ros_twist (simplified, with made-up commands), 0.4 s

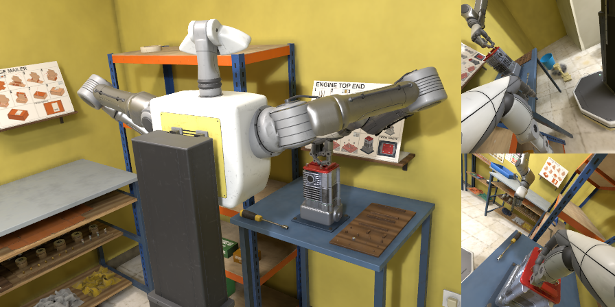R 555 -67 248, -6 5 -100, 5 100 5, 0, tips 19 44 122, 19 60 124, 7 49 68, -11 46 60. L 311 360 117, 0 0 -100, -30 95 0, 74, tips 9 10 133, 16 -112 134, 6 -47 81, -11 -43 72. Base. Camera -827 -788 817, 73 61 -31, 62 -78 -8

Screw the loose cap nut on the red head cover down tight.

right_twist: {linear: {x: 0.000, y: 0.000, z: 0.000}, angular: {x: 0.00, y: 0.00, z: 0.00}}
right_gripper: {position: 0.005}
right_thumb: {thumb_x: -0.004, thumb_y: -0.014, thumb_z: 0.000}
right_index: {index_x: -0.002, index_y: 0.010, index_z: 0.000}
right_middle: {middle_x: -0.002, middle_y: -0.002, middle_z: 0.021}
right_ring: {ring_x: 0.000, ring_y: -0.005, ring_z: 0.018}
left_twist: {linear: {x: 0.000, y: 0.000, z: 0.000}, angular: {x: 0.00, y: 0.00, z: 0.00}}
left_gripper: {position: 0.074}
left_thumb: {thumb_x: 0.000, thumb_y: 0.000, thumb_z: 0.000}
left_index: {index_x: 0.000, index_y: 0.000, index_z: 0.000}
left_middle: {middle_x: 0.000, middle_y: 0.000, middle_z: 0.000}
left_ring: {ring_x: 0.000, ring_y: 0.000, ring_z: 0.000}
cmd_vel: {linear: {x: 0.000, y: 0.000}, angular: {z: 0.000}}
